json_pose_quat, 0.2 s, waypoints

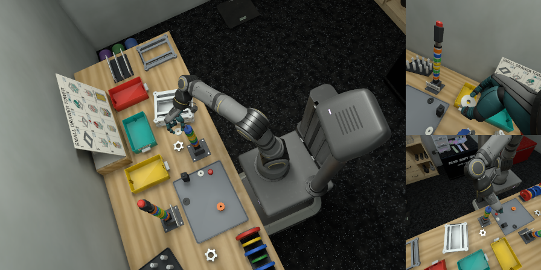R 365 -247 1099, 4 40 -91, 99 -11 0, 14, tips 13 21 104, 12 57 105, 6 37 54. Base. Camera 290 330 2268, -1 -40 -92, -91 38 -16
{"arm": {"position": [0.365, -0.247, 1.099], "rotation": [0.138, -0.727, -0.654, -0.155], "gripper": 0.014, "thumb": [0.013, 0.021, 0.104], "index": [0.012, 0.057, 0.105], "middle": [0.006, 0.037, 0.054]}, "base": [0.000, 0.000, 0.000]}

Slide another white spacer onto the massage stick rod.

{"arm": {"position": [0.337, -0.268, 1.127], "rotation": [0.120, -0.794, -0.571, -0.169], "gripper": 0.000, "thumb": [0.014, 0.025, 0.103], "index": [0.013, 0.053, 0.104], "middle": [0.006, 0.037, 0.055]}}
